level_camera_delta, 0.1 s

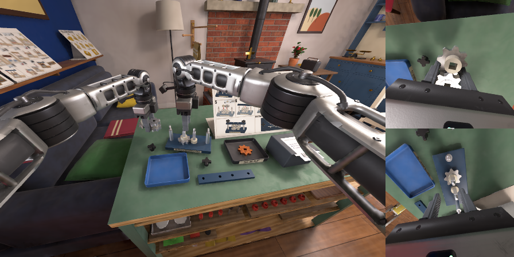R -24 290 425, 0 100 1, 11 -1 99, 46. L -194 339 480, 0 100 0, 13 0 99, 44. Base. Head -1 36. Camera 414, 0 59 81, 100 0 0

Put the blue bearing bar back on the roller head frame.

R523500474500496500500 L510469497500500500488 B500500500 E501500
